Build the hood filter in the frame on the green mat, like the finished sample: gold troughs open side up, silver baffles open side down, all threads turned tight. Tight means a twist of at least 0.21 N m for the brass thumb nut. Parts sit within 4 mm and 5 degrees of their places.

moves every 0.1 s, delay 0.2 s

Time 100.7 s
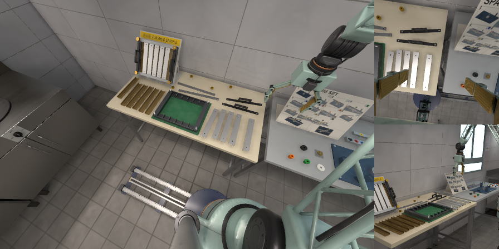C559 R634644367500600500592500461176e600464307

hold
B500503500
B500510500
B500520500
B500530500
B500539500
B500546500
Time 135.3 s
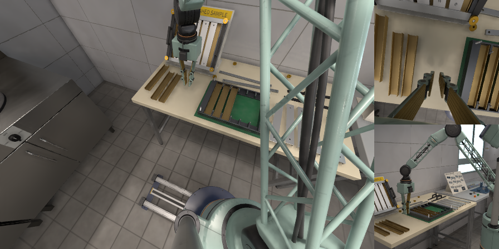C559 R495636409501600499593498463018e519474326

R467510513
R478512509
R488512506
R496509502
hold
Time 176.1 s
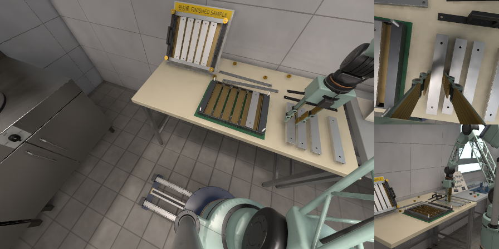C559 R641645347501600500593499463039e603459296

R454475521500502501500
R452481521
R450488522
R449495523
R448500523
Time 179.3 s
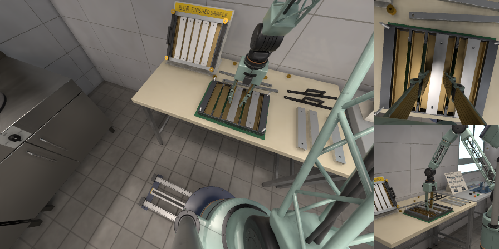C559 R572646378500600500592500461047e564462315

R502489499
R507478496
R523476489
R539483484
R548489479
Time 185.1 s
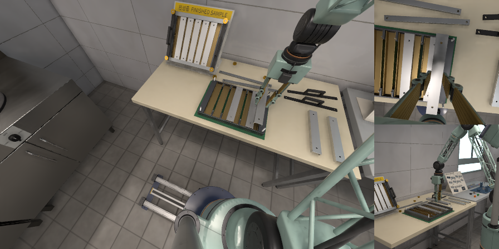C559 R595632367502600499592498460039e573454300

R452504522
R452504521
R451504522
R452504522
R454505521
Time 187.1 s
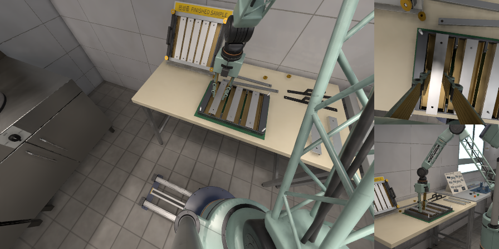C559 R548644389500600500592500461039e550464319

R500505500
R500504500500500500510
R500501500500500500507
R500500500
hold
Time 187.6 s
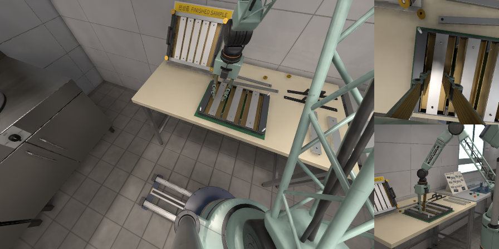C559 R548646389500600500592500461040e550465321

hold
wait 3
R502489499
R506479497
R521477491
R536485485
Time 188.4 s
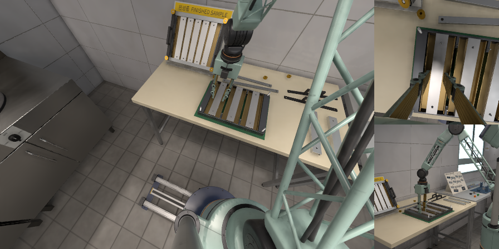C559 R548643388500600500592500461047e551463317

R546490480
R548492478
R550494479
R550494478
R550495479
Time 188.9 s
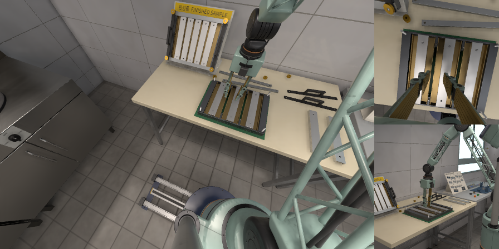C559 R569636379499600501592501461047e564457307

R549496478499500498500
R550498478499499498500
R550498478499497498500
R550499479
R550500478
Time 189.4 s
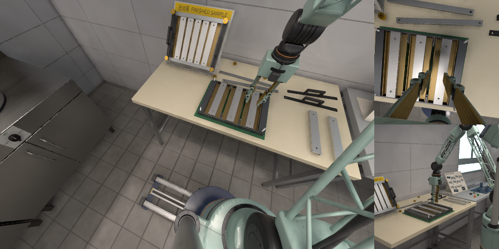C559 R596634368498600501592502462047e578454299

R550501478
R550501478
R550502478
R550503478
R550504479
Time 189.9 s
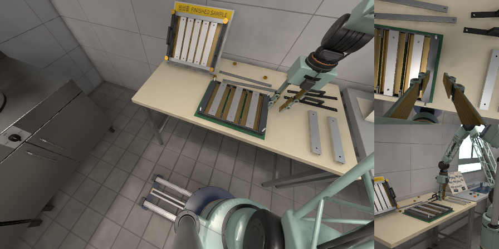C559 R623633356498600501593503463047e592454293

R550505479
R550506478
R550507478
R549508479
R547508480
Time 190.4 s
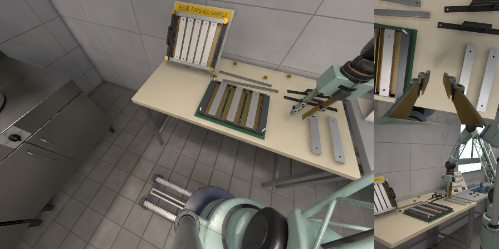C559 R649636344498600501593503463047e608457289

R541509482
R534509485499500497500
R522511490
R512511495
R505508498
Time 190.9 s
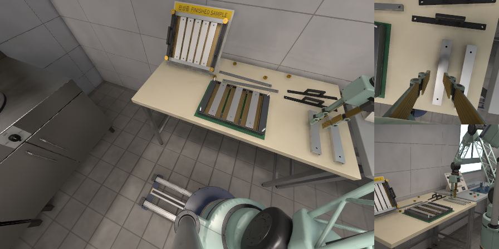C559 R671640335498600501593502463047e620462286

hold
hold
hold
R500506500
R500513500
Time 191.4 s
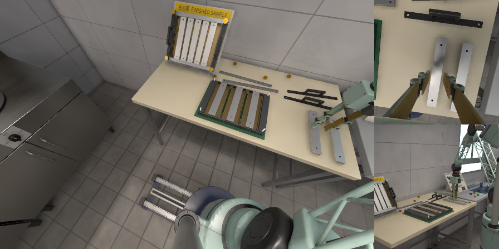C559 R673643334500600500593500463047e621463287

R500515501
R500513500
R500509500
R500506500
R500503500
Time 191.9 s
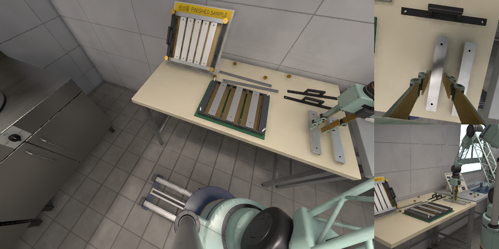C559 R673649334500600500593500463047e625466290

hold
hold
R500499500500500500479
hold
R500500500
hold
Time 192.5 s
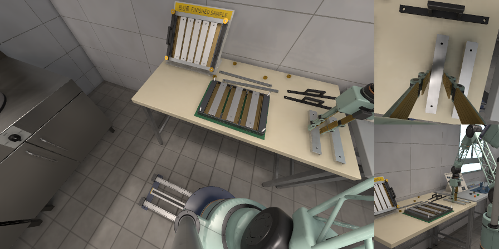C559 R673650334500600500593500463047e625466291

hold
hold
hold
hold
R496490501
R490481504
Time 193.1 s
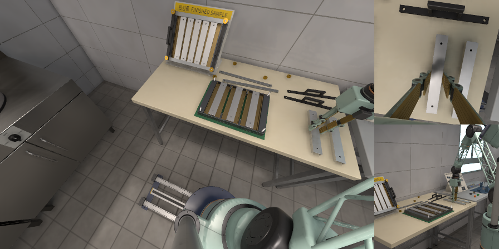C559 R673650334500600500593500463039e625466291

R476478510
R464482516
R456484520
R453485520
R453488521500501502500
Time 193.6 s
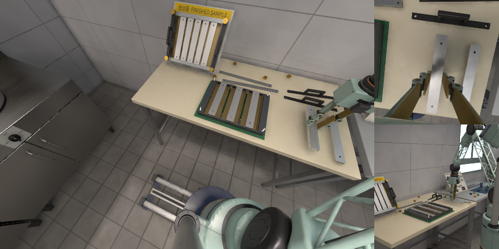C559 R661641339501600500593499463039e611459290

R453488521500502502500
R453489521501502502500
R452489520
R452489521
R452490521
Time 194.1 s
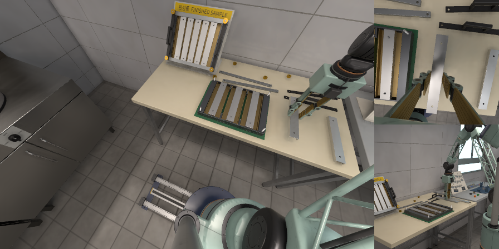C559 R635634351503600499592497460039e594454292

R452493521
R452497521
R452501522
R452504521
R453508521
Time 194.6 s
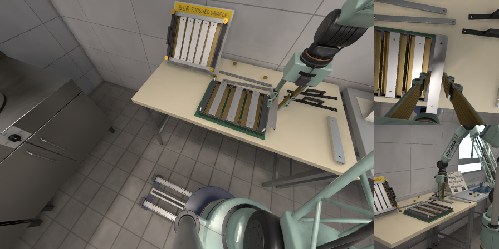C559 R609631362503600499592497461039e580453296

R456510520
R463513517
R472514513
R484514507
R494513503
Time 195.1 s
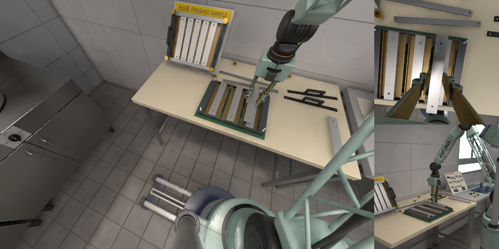C559 R587636372502600499592497461039e570456305

R499509501
hold
hold
hold
R500501500
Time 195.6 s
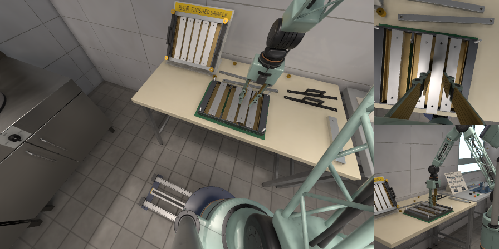C559 R584641373500600500592500461039e570458308

R500502500
R500504500
R500505500
R500505500
R500505500
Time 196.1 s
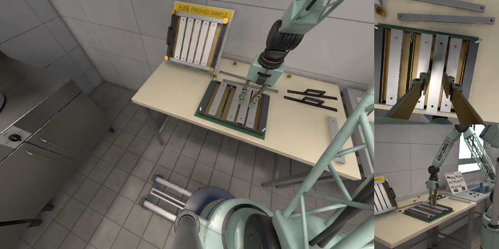C559 R584642373500600500592500461039e570459310

R500504500500500500510
R500502500500500500508
hold
hold
hold
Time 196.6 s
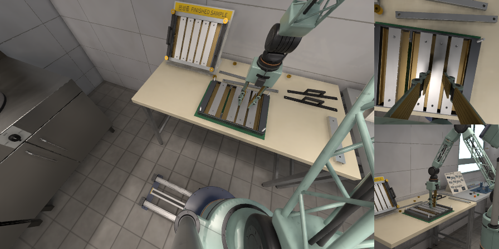C559 R584644373500600500592500461048e571460311

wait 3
R507492497
R517485493
R531483486
R542489481
R549492478
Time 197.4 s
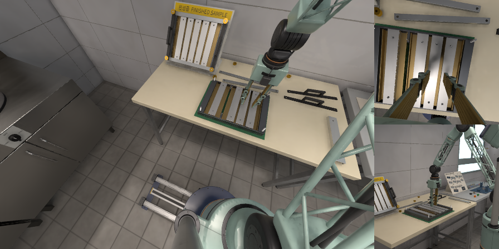C559 R591639370500600500592500461048e574457305

R550492477
R551494477499499499500
R551494477499497499500
R551496477
R551497476
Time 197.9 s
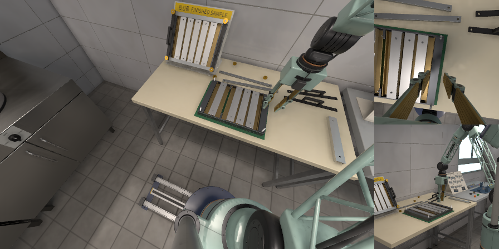C559 R618635358498600501593502463048e588454296

R551498477
R552499477
R552500477
R552502477
R552503477
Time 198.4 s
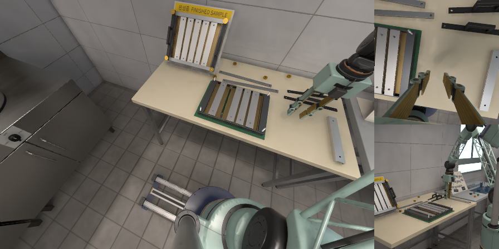C559 R645634346498600501593503463048e603455288

R552504477
R552505477
R552506478
R551508478
R549508478
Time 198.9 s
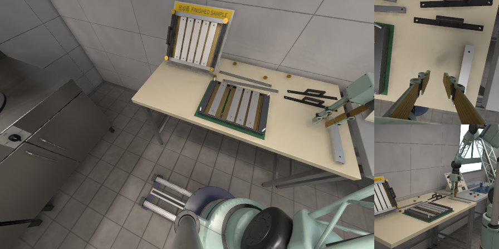C559 R673636333498600501593503463048e619460283

R543508481
R535510485
R523511490
R513513494
R505508498
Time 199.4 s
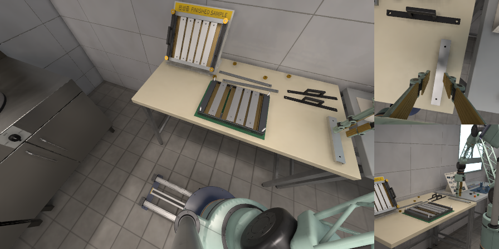C559 R693641324498600501593502463048e632466280

hold
R500500501
hold
hold
hold
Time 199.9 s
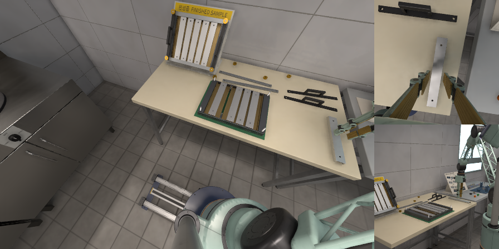C559 R695643323500600500593500463048e634467281

R500506500
R499512499
R500515499
R500513500
R500509500
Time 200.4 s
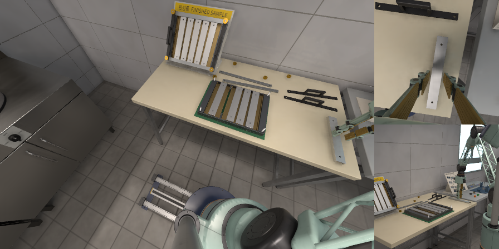C559 R695647323500600500593500463048e636469282

R499506500
R500503500
hold
hold
R500500500500500499479
